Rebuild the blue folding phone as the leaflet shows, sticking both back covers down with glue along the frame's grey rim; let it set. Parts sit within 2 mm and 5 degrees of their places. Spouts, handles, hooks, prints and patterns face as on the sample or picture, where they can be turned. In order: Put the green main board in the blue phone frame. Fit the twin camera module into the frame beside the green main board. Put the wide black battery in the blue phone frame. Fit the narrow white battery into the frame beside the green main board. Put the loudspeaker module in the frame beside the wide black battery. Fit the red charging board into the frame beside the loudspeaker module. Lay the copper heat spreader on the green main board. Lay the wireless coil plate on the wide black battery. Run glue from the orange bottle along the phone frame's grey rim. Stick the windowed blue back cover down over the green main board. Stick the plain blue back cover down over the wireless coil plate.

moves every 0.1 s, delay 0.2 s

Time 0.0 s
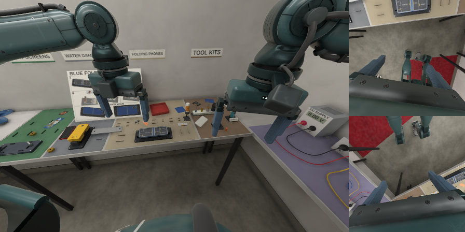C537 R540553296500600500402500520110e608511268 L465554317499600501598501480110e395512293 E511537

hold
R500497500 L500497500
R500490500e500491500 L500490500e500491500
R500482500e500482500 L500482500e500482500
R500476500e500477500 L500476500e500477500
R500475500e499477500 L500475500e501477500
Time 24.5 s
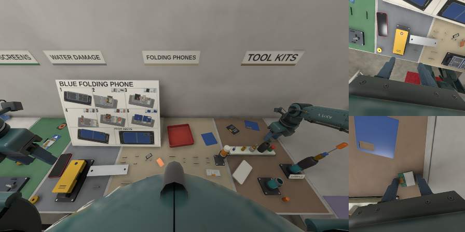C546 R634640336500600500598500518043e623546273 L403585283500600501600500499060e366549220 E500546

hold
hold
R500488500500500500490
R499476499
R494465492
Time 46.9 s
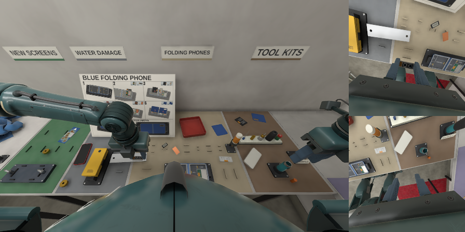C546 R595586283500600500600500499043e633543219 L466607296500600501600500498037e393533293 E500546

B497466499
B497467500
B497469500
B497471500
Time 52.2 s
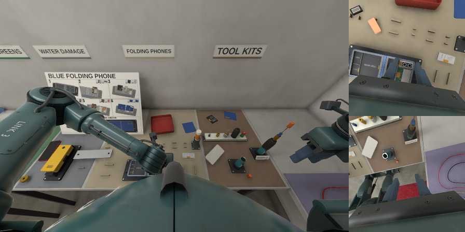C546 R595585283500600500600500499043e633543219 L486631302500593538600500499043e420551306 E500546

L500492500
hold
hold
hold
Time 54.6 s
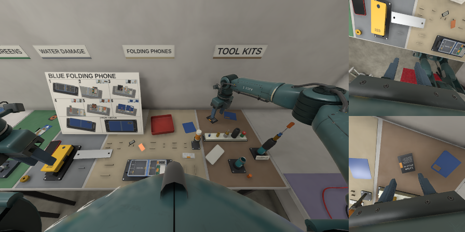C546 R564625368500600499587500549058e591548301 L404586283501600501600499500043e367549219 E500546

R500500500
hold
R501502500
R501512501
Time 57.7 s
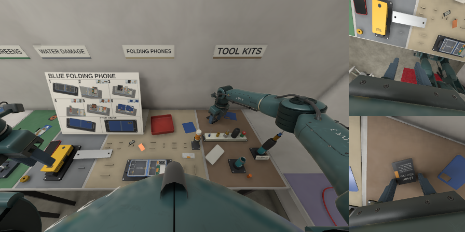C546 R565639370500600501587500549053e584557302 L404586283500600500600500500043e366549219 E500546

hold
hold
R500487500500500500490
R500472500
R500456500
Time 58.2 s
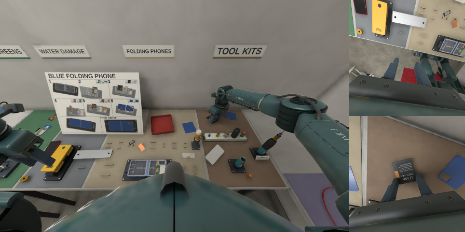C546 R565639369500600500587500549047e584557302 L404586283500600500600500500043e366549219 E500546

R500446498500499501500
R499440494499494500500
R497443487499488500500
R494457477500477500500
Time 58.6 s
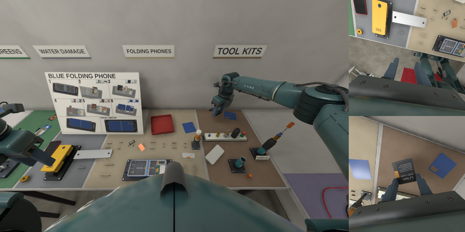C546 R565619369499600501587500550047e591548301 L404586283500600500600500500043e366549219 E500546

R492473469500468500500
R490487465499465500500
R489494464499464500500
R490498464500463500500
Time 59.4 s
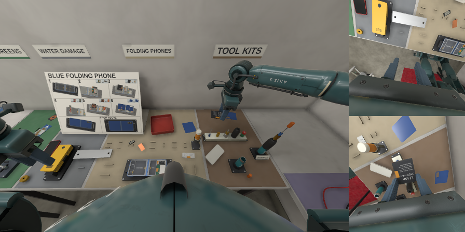C546 R557600343500600501513499599047e608535290 L404585283500600500600500500043e366549220 E500546

R491500464499464500500
R491500464500464500500
R490500464500463501500
R489501464499463501500e505498494
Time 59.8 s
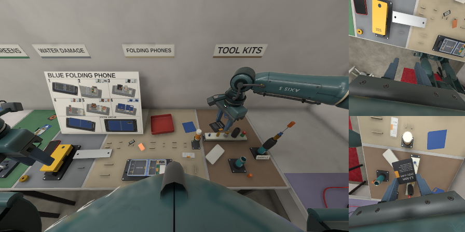C546 R553600328500600500459500591047e613535285 L404585283500600500600500500043e366549220 E500546

R490501465499464500500e505497495
R490503465500464500500e502499497
R491505465500465500500
R491508466500466500500
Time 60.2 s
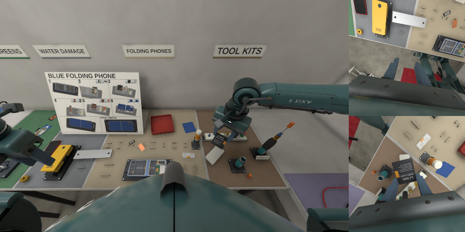C546 R549602312500600500418500557047e616535282 L404586283500600500600500500043e366549220 E500546

R491509470500469500500
R493508476499476500500
R495506483499484500500
R497503492500492501500
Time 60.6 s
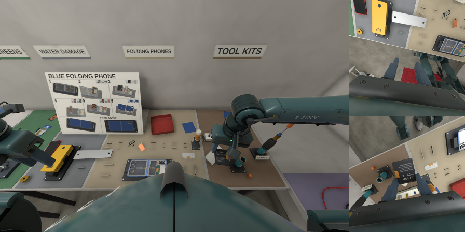C546 R544605299500600500401500512047e616537282 L404586283500600500600500500043e366549219 E500546

R499501497
R500500500500500500500
hold
hold
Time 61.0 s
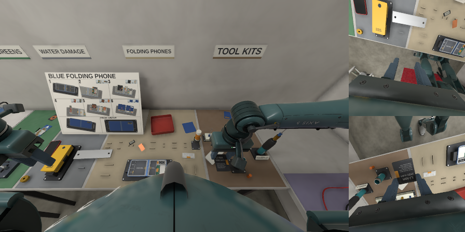C546 R543606295499600500400499501047e616538282 L404586283500600500600500500043e366549219 E500546

B500502500
B500506500
R500500500 B501510500
B501514500
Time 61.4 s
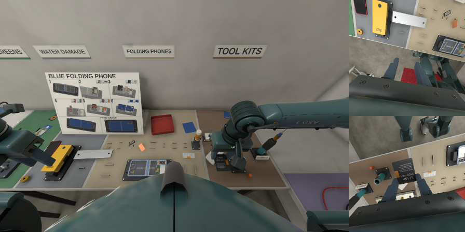C546 R543606296499600500400499501047e616538282 L404586283500600500600500500043e366549219 E500546

B502517500
B502521500
B502524500
B502528500
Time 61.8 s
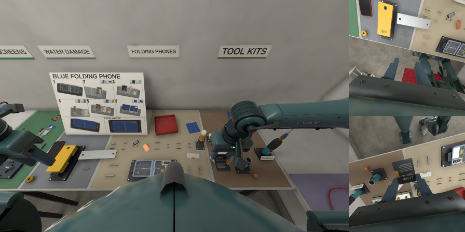C546 R543606296499600500400499501047e617538282 L404586283500600500600500500043e367549219 E500546

B502530501
B503532501
B503534500
B503537500
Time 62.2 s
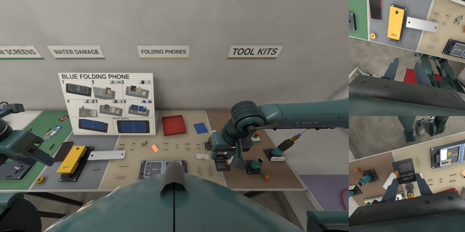C546 R544606296500600500400500501047e618538282 L404586283500600500600500500043e368549219 E500546

B503538500
B503538500
B503538500
B503539501
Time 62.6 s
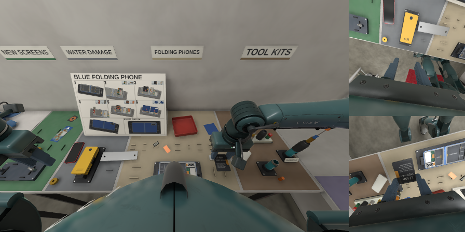C546 R544606296500600500400500501047e618538282 L404586283500600500600500500043e369549219 E500546

B503539501
B503537500
B503536500
B503534500
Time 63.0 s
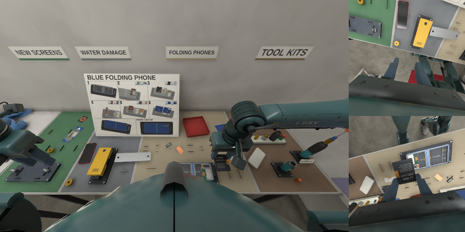C546 R544606296500600500400500501047e618538282 L404586283500600500600500500043e369549219 E500546

B503532500
B503530500
B502527501
B502524501
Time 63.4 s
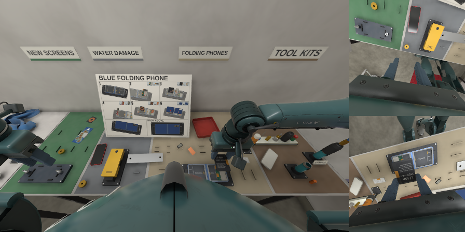C546 R544606296500600500400500501047e618538282 L404586283500600500600500500043e368549219 E500546

B501521500
B501517500
B501513500
B501509500
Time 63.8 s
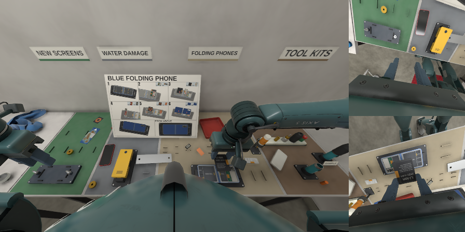C546 R544606295500600500400500501047e617538282 L404586283500600500600500500043e367549219 E500546

B501505500
hold
hold
hold
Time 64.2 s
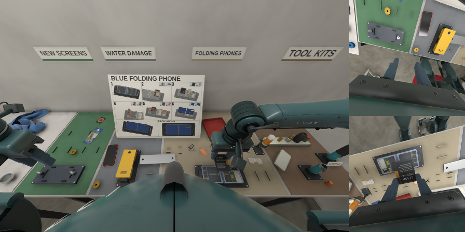C546 R544606296500600500400500501047e616538282 L404586283500600500600500500043e367549219 E500546

hold
hold
R499513498
R498528496
R497542494
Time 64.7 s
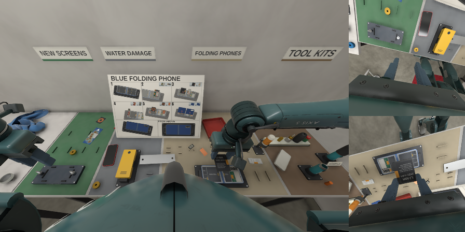C546 R544606296500600500400500501047e616538282 L404586283500600500600500500043e366549219 E500546

R497547494500500499500
R498541495
R499529498
R500515500
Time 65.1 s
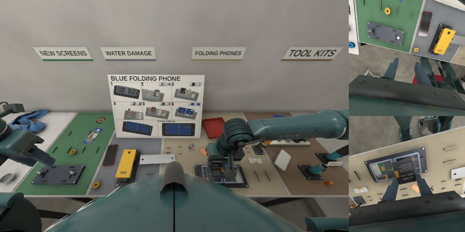C546 R543622293500600499400500501047e613547284 L404586283500600500600500500043e366549219 E500546

R500504500
hold
hold
hold
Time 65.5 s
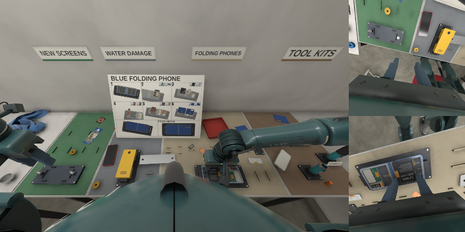C546 R542630293501600499400501501047e612551285 L404586283500600500600500500043e366549219 E500546

R500500502498500500500
R501501503496500500500
R501501503495500501500
R500500503496500501500
R500499502498500500500
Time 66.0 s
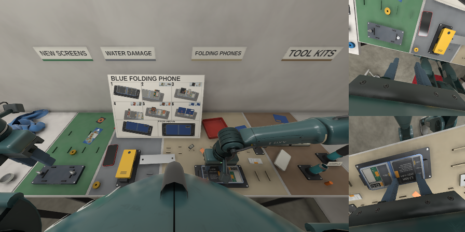C546 R542631294501600497400501501047e612551285 L404586283500600500600500500043e366549219 E500546

hold
hold
hold
R500501500
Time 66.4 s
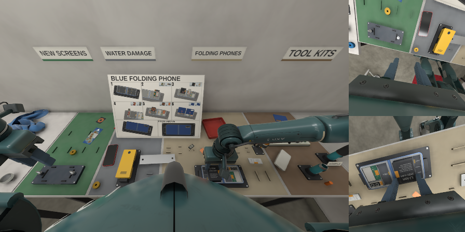C546 R543630294500600493400500501047e612550286 L404586283500600500600500500043e366549219 E500546

R500502500
R500503500
R500504500
R500504499
R500503499e498498502
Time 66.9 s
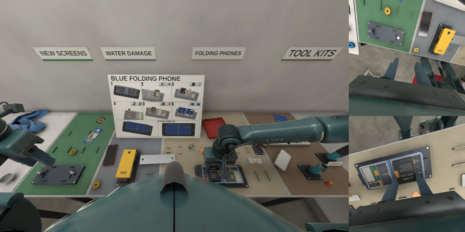C546 R543631294500600493400500501047e612551286 L404586283500600500600500500043e366549219 E500546

R500500500e500500500
hold
hold
hold
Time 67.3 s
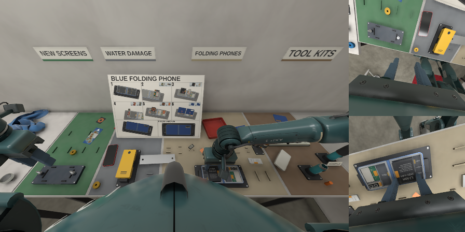C546 R542632294500600493400500501047e611551286 L404586283500600500600500500043e366549219 E500546

hold
hold
R500500499500500500510
R500500499500500500506
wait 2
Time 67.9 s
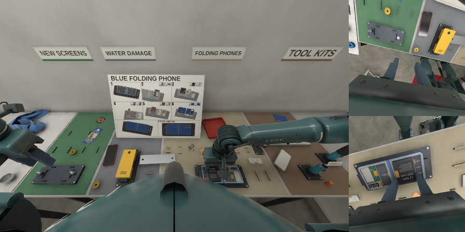C546 R542632294500600493400500501052e611551286 L404586283500600500600500500043e366549219 E500546

hold
R500497500
R500493500
R500487500
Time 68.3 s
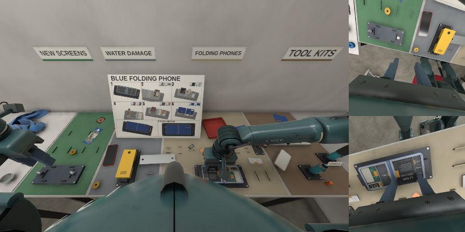C546 R543632294500600493400500501053e612551286 L404586283500600500600500500043e366549219 E500546

R500484500
R500488500
hold
hold
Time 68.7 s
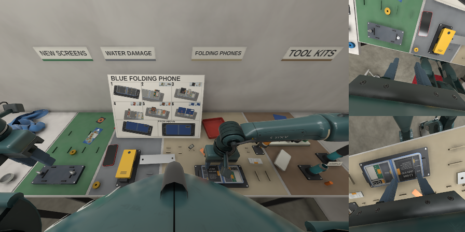C546 R542626294500600493400500501053e612549285 L404586283500600500600500500043e366549219 E500546

hold
R500505496502500500460
R500509492504500500460
R500510490504500500460
R500508492504500500460
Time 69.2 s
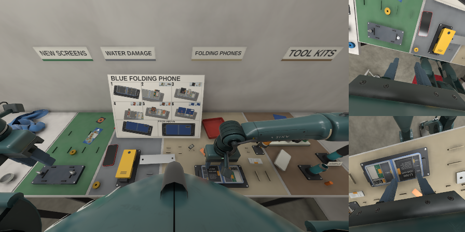C546 R543627294500600494400500501050e613549285 L404586283500600500600500500043e366549219 E500546

R500504495
hold
hold
hold
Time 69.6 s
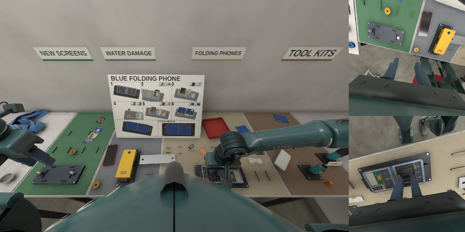C546 R542630290500600499400500501014e613551284 L404586283500600500600500500043e366549219 E500546

R500500500
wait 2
R500501500
R500502500
R500502500
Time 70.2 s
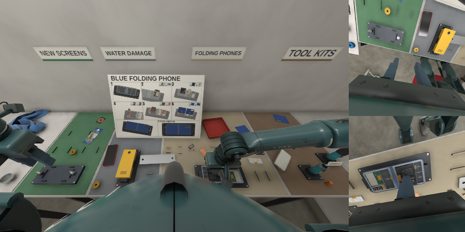C546 R543630290500600499400500501000e613551284 L404586283500600500600500500043e366549219 E500546

R500502500
R500503500
R500503500
R500502500
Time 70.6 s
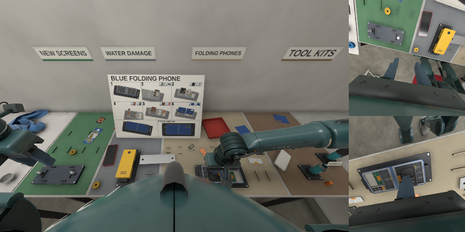C546 R543631290500600499400500501000e613552284 L404586283500600500600500500043e366549219 E500546

R500502500
R500502500
R500502500
R500503500
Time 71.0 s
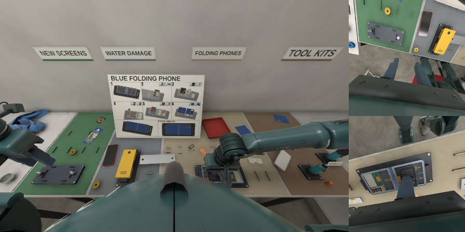C546 R543632290500600499400500501000e613552284 L404586283500600500600500500043e366549219 E500546

R500500500
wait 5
R500501500
R500502500
hold
hold
R500502499
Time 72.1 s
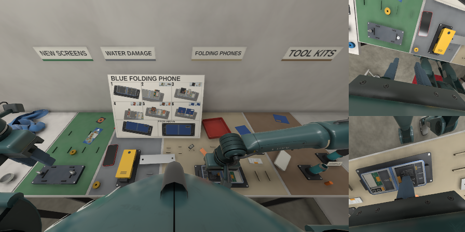C546 R543632290500600500400500501000e613552284 L404586283500600500600500500043e366549220 E500546

R500502498
R500502497
R500502497
R500502497
R500501498
hold
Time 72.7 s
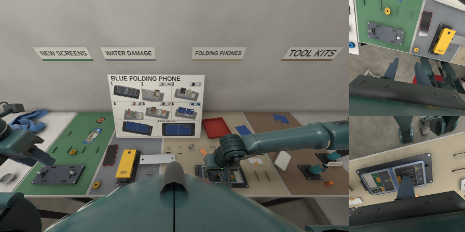C546 R543632289500600500400500501000e613553284 L404586283500600500600500500043e366549219 E500546

hold
hold
R500495500500500500530
R500489500
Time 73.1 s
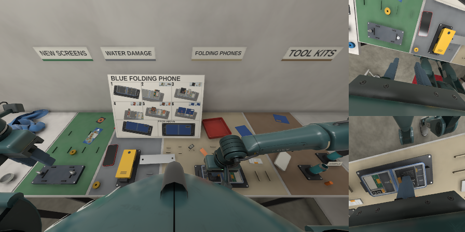C546 R543632289500600499400500501000e613553284 L404586283500600500600500500043e366549219 E500546

R500484500
R500483500
R500488500
hold
